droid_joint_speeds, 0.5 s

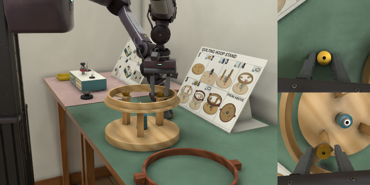R joints 85 16 -106 93 -72 -6 94, 436 -27 157, 0 0 -100, -95 31 0, 41. L joints 72 34 -121 87 -23 -23 -72, 507 120 18, 37 -19 -91, -46 -89 0, 31. Torso joints 879. Base. Camera 218 -1120 471, 12 95 -27, 99 -13 0

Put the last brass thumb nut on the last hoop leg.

[0.07, 0.01, 0.00, 0.05, -0.02, 0.06, 0.04, 0.63, 0.00, -0.01, 0.00, -0.01, 0.00, 0.00, 0.00, 0.87, 0.000, 0.000, 0.000, 0.000]
